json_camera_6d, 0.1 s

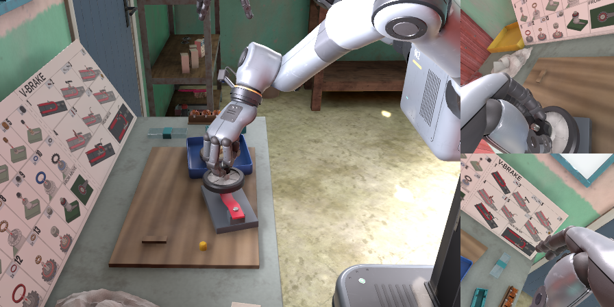R -12 -349 1119, 2 87 49, -100 0 4, 96, tips 17 -13 122, 29 106 123, 6 107 125, -18 107 121. L -16 25 934, 2 87 49, 60 -40 69, 19, tips 17 -27 123, 25 -63 125, 6 -63 124, -13 -41 62. Camera 581, -1 -87 -49
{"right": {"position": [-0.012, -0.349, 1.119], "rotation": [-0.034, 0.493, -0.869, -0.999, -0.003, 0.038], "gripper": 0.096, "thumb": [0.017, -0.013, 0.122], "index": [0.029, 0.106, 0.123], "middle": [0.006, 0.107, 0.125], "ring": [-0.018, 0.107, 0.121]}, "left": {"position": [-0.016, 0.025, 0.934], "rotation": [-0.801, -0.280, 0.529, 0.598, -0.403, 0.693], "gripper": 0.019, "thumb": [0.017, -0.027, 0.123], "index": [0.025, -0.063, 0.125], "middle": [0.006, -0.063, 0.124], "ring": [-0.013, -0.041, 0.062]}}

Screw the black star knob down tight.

{"right": {"position": [-0.011, -0.349, 1.119], "rotation": [-0.034, 0.494, -0.869, -0.999, -0.004, 0.037], "gripper": 0.096, "thumb": [0.017, -0.013, 0.122], "index": [0.029, 0.106, 0.124], "middle": [0.006, 0.107, 0.125], "ring": [-0.018, 0.107, 0.121]}, "left": {"position": [-0.015, 0.025, 0.934], "rotation": [-0.448, -0.434, 0.782, 0.894, -0.236, 0.382], "gripper": 0.005, "thumb": [0.018, -0.041, 0.120], "index": [0.024, -0.055, 0.122], "middle": [0.006, -0.058, 0.122], "ring": [-0.013, -0.041, 0.059]}}
